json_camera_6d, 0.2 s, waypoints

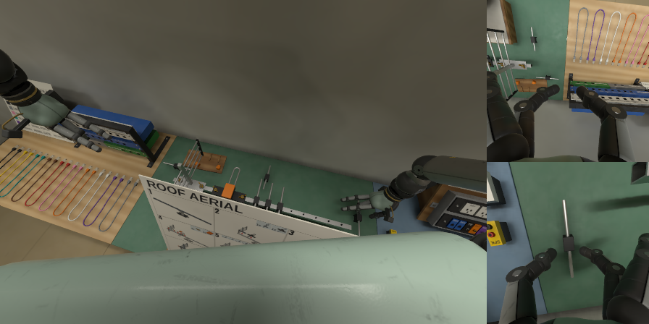R 520 220 769, -13 66 74, -94 -31 11, 36, tips 0 -27 145, 23 102 129, 0 26 146, -23 102 129. L -506 -73 551, 0 52 85, -96 -23 14, 26, tips 0 23 144, 23 -102 129, 0 -21 147, -23 -102 129. Base. Camera 846, 0 -52 -85
{"right": {"position": [0.520, 0.220, 0.769], "rotation": [-0.300, 0.687, -0.662, -0.945, -0.311, 0.106], "gripper": 0.036, "thumb": [0.000, -0.027, 0.145], "index": [0.023, 0.102, 0.129], "middle": [0.000, 0.026, 0.146], "ring": [-0.023, 0.102, 0.129]}, "left": {"position": [-0.506, -0.073, 0.551], "rotation": [-0.269, 0.822, -0.503, -0.963, -0.232, 0.136], "gripper": 0.026, "thumb": [0.000, 0.023, 0.144], "index": [0.023, -0.102, 0.129], "middle": [0.000, -0.021, 0.147], "ring": [-0.023, -0.102, 0.129]}, "base": [0.000, 0.000, 0.000]}

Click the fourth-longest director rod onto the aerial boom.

{"right": {"position": [0.519, 0.221, 0.771], "rotation": [-0.300, 0.687, -0.662, -0.945, -0.311, 0.106], "gripper": 0.036, "thumb": [0.000, -0.027, 0.145], "index": [0.023, 0.103, 0.129], "middle": [0.000, 0.026, 0.146], "ring": [-0.023, 0.102, 0.129]}, "left": {"position": [-0.506, -0.073, 0.551], "rotation": [-0.269, 0.822, -0.502, -0.963, -0.231, 0.137], "gripper": 0.026, "thumb": [0.000, 0.022, 0.145], "index": [0.023, -0.102, 0.130], "middle": [0.000, -0.021, 0.147], "ring": [-0.023, -0.102, 0.129]}, "base": [0.000, 0.000, 0.000]}
